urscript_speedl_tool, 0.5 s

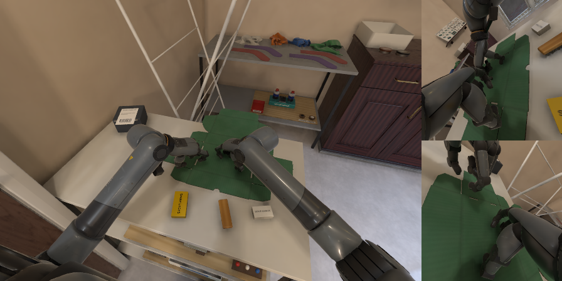R 71 577 465, -1 100 2, -63 -2 78, 42, tips 16 4 110, 27 81 113, 6 44 75, -13 40 66. L -66 534 428, 8 98 19, -91 15 -39, 25, tips 17 -18 108, 27 -75 109, 6 -44 75, -13 -40 67. Base. Head 17 45. Camera 1384, 0 70 71, 100 0 0

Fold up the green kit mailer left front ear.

speedl(in_tool([0.000, 0.000, 0.000, 0.00, 0.00, 0.00]), a=5) # right
rq_move(137) # right
set_thumb([-0.001, -0.002, 0.001]) # right
set_index([0.000, 0.000, 0.000]) # right
set_middle([0.000, 0.000, 0.000]) # right
set_ring([0.000, 0.000, 0.000]) # right
speedl(in_tool([-0.079, 0.107, 0.043, 0.00, 0.00, 0.00]), a=5) # left
rq_move(189) # left
set_thumb([0.000, 0.000, 0.000]) # left
set_index([0.000, 0.000, 0.000]) # left
set_middle([0.000, 0.000, 0.000]) # left
set_ring([0.000, 0.000, 0.000]) # left
set_base([0.000, 0.000, 0.000])
set_head([0.00, 0.00])
